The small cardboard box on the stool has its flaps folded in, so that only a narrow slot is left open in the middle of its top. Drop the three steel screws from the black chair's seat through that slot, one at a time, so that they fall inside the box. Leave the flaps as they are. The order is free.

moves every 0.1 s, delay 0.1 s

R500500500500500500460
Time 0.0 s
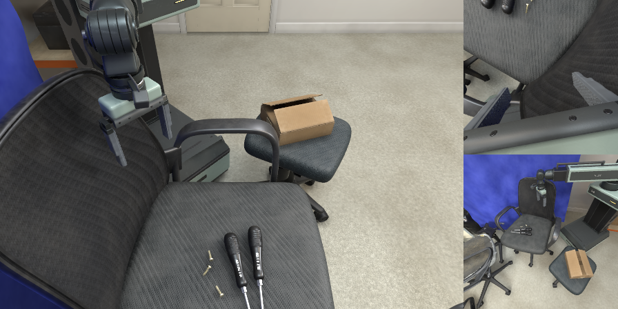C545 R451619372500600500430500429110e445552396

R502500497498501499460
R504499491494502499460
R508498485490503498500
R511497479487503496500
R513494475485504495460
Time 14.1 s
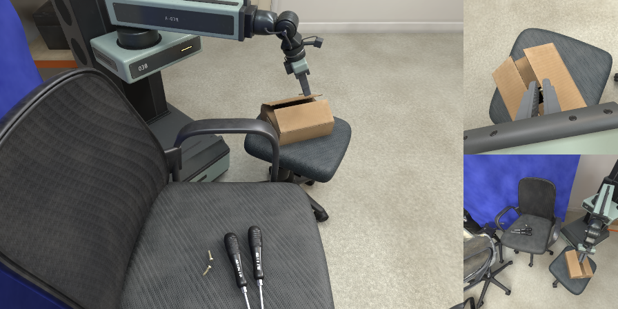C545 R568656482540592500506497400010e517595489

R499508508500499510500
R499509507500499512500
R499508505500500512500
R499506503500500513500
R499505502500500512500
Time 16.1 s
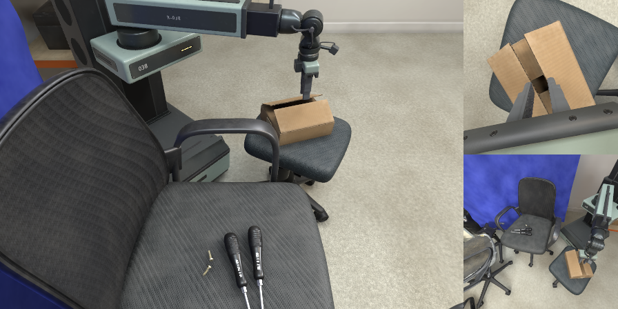C545 R568662486509600500507499400026e537595491

hold
hold
hold
R500499497499503498500
R501498492498507495500
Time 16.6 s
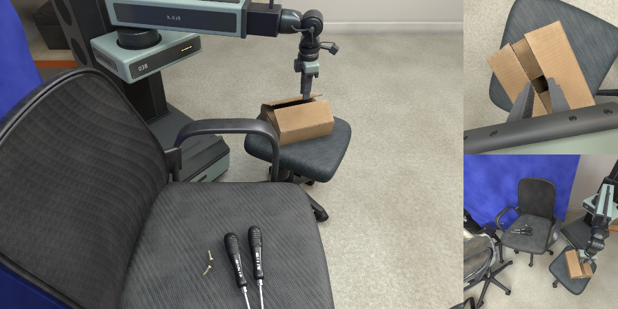C545 R568662486510600500506499400026e537595491

R502497486497510492500
R503495481496512489500
R503493477496513488500
R502492475497514488500
R502491472498514488500
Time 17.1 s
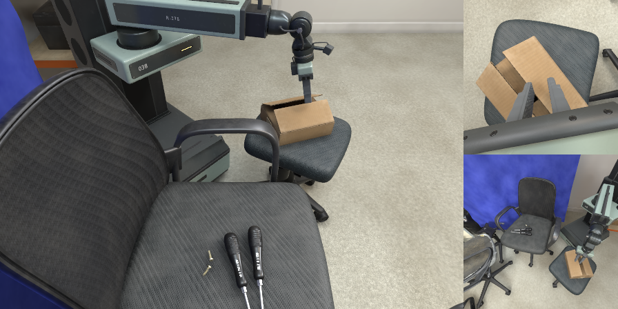C545 R569659476526596490484494401026e528595489

R501491467498514489500
R501491462499515490500
R500491459500516490500
R497492455501516491500
R495493452501516492500
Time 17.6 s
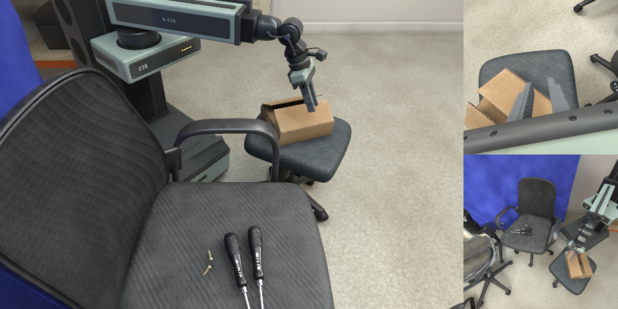C545 R569655456540589479456499410026e519595480

R494494449501517493500
R492494448502517494500
R489496448502516494500
R486497448502516495500
R484498448502516496500
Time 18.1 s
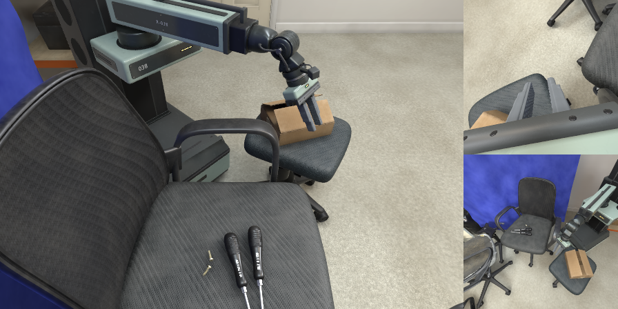C545 R564652427543585470431510429026e514595461

R482498449502516497500
R480498450502515498500
R478499450502515498500
R475500451502516498500
R473500452501516498500
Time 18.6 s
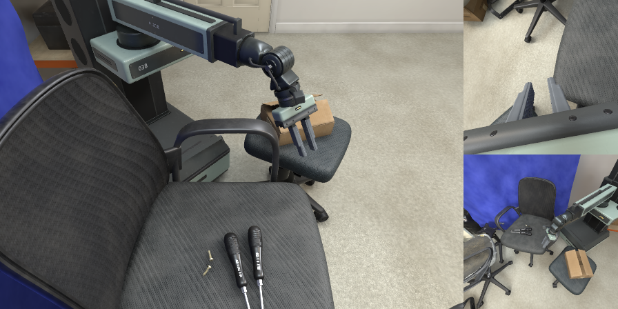C545 R553651399538585463414518453026e509595442

R471500454501516499500
R470500455501517500500
R468500456500517500500
R466500457499517501500
R463499458498518502500
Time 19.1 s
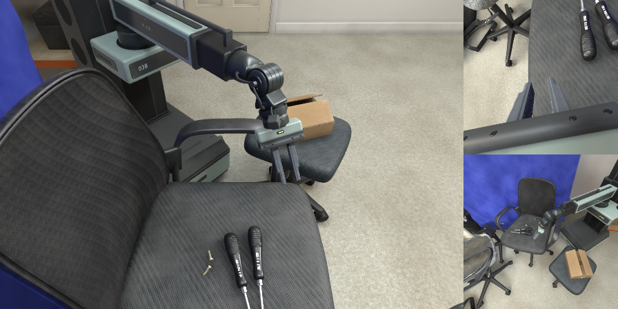C545 R536652374526585454404520482026e502595424

R462499460497518503500
R462498463497518504500
R463497466497518505500
R463496469497518506500
R463495471497517506500
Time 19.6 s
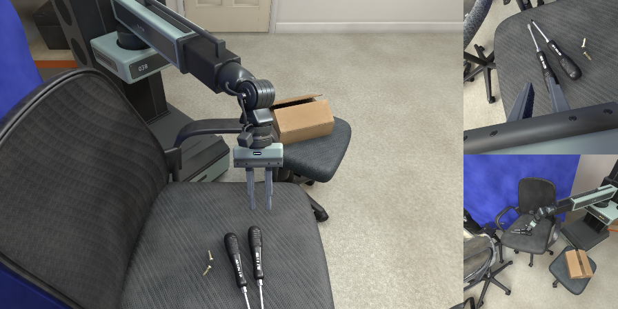C545 R515651353504584445402514515026e497595410

R463494473497517507500
R464493475497517508500
R463491477497517508500
R464491479497516508500
R472492484497513507500
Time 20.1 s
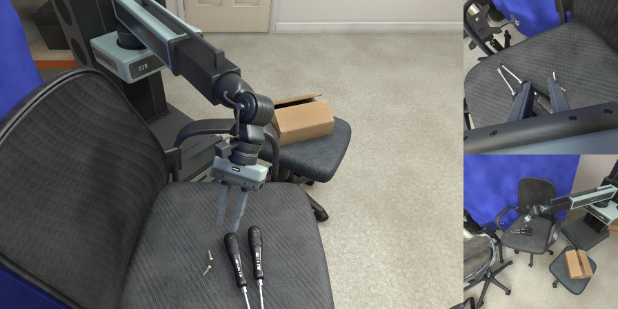C545 R494648338475579444411504545026e496595397

R481494489498509505500
R490495495
R497498499499501501500
R500499501
hold
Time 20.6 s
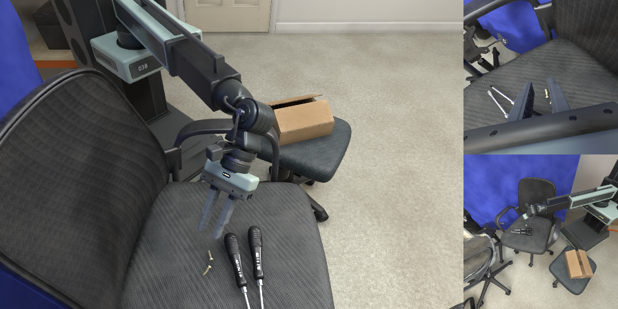C545 R487646334465576446416500555026e496595391

hold
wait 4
R501501500
R500506500e501506499
R500514500e501514500
R500521500e500520499
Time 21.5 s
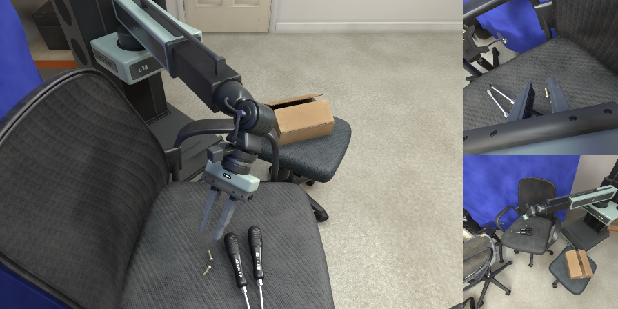C545 R487648334465576445416500555026e497596392

R500526500e499522498
R500528500e499522496
R500527500e499521497
R500525500e500521499
R500525500e500521499
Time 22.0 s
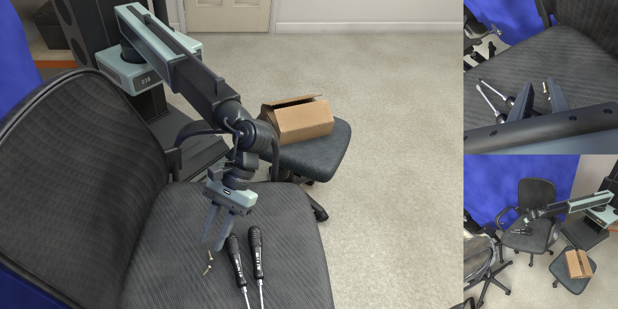C545 R487661334466577447416500555026e496608391

R500524500e501521500
R500524500e501521500
R500524500e500521500
R500522500e501521501
R500516500e502520503
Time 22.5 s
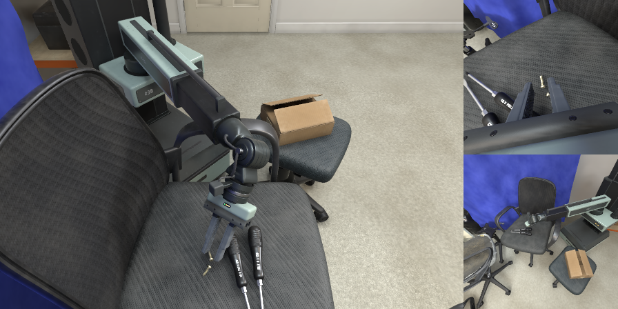C545 R487673334465577446416500555026e496620391

R500508500e502511502
hold
hold
R497503496502500499500
R494508492505500498500
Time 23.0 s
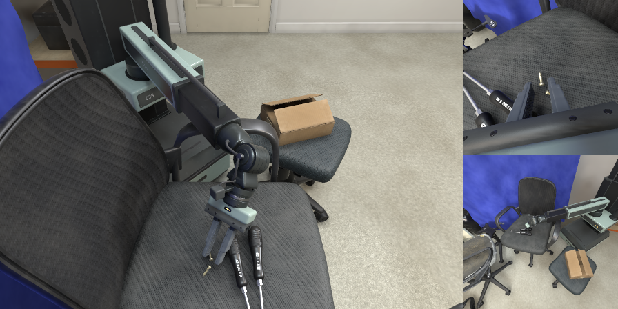C545 R487677334465576446416500555026e497626392

R494510491506500496500
R495511493506500496500
R497509496506500496500
R500507499505500497500
hold
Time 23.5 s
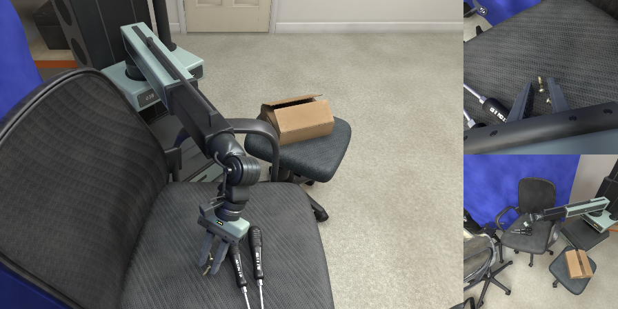C545 R485682331470584454416500555026e492626383

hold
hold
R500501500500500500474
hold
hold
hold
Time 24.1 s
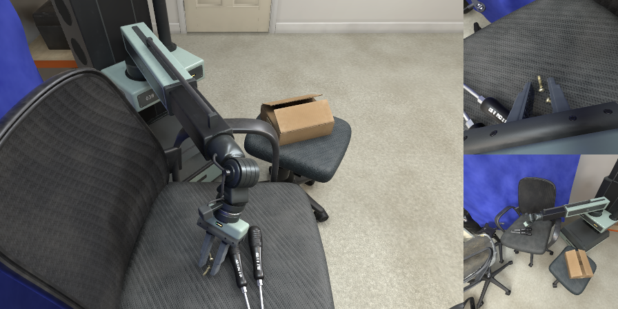C545 R485682331471585456416499555026e492626382

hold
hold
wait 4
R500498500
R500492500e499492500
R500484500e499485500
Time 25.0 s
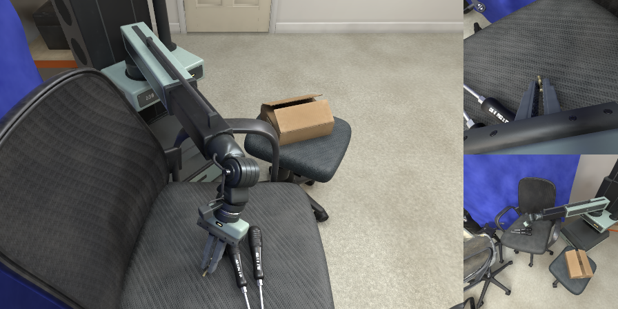C545 R485682331471585456416500555010e492625382

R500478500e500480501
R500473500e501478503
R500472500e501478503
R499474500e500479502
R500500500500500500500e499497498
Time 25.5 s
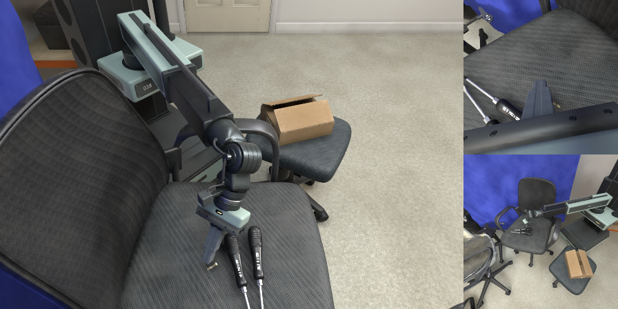C545 R485670331470584454416500555000e492615383

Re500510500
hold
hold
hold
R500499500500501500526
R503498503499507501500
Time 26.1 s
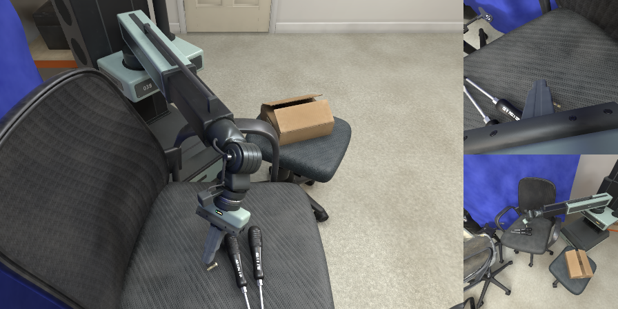C545 R485671331470584455416500555000e492615383

R506497505498513501500
R508497506498516501500
R507497506498516501500
R504498503499510501500
hold
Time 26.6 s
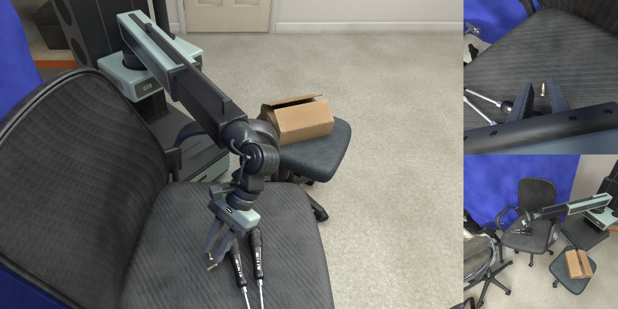C545 R488670333459582460431500572026e501615381

hold
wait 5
R500502500
R500509500e500509500
R500516500e500516500
R500518500e500518500
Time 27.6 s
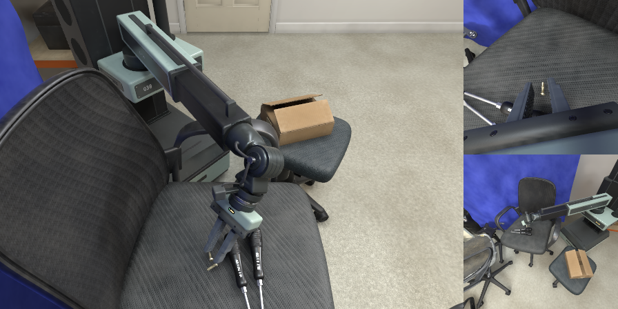C545 R488671333458582461433500574026e503616380

R500514500e500514500
R500507500e500507500
hold
hold
R496503497502500498500
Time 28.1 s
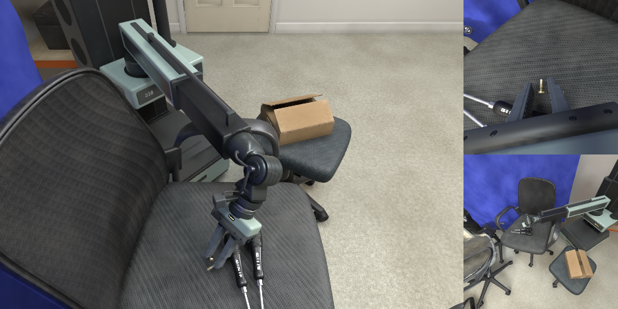C545 R488677333457582461433500574026e503622380

R492507494504500496500
R492510493506499494500
R494511494506499493500
R497509497505500494500
R498506499504500496500
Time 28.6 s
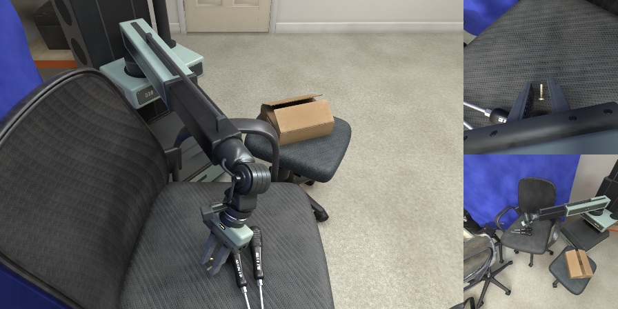C545 R485681331465588467432500573026e496622374

hold
R500501500501500499500
hold
R500500500500500500474
hold
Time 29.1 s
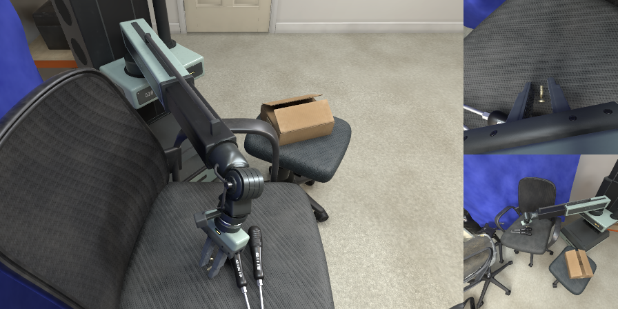C545 R485683330468590471432500573026e493622372

hold
hold
hold
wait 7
R500497500
R500492500e500492500
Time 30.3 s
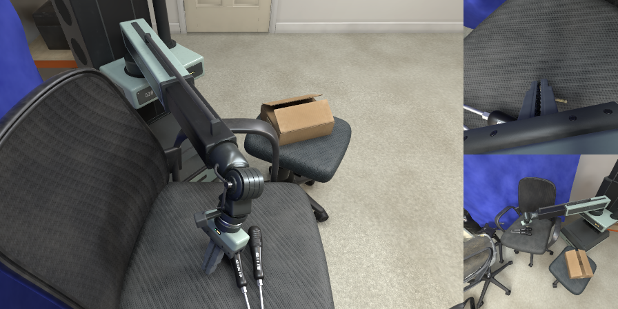C545 R485683330468590471432500573005e493622372

R500484500e500485500
R500476500e501480501
R500471500e503478503
R500472500e502478502
R500473500e501479501
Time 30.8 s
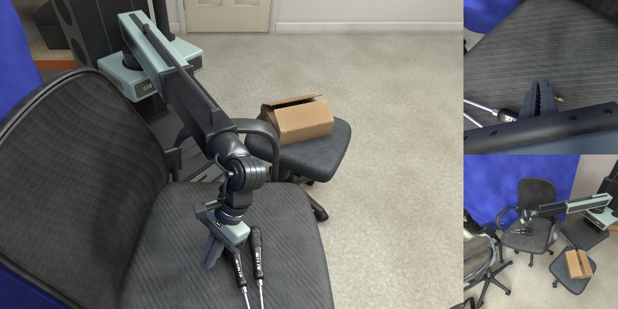C545 R485674330467590470432500573005e494614372

R500474500e500479500
R500476500e499479499
R500482500e497480497
R500490500e498489498
hold
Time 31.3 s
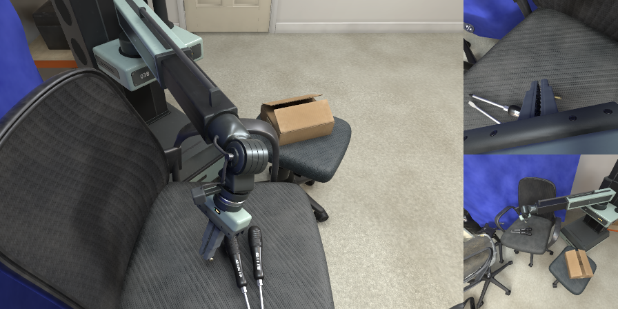C545 R485662330468590471432500573005e494601372

hold
hold
hold
R508500503498496499500
R517499507497492498500
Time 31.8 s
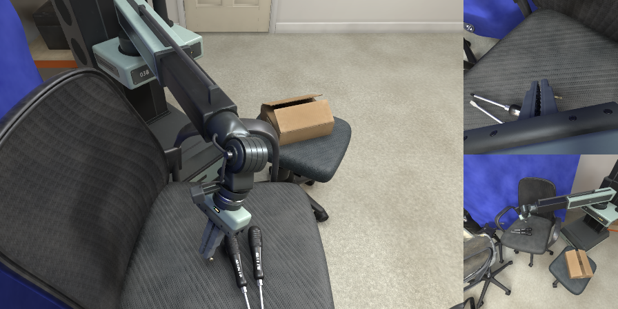C545 R485661330469590470431500573005e494601372

R525498512495488496500
R530498514494485494500
R531498516494484494500
R532498517496484493500
R533497518497484493500
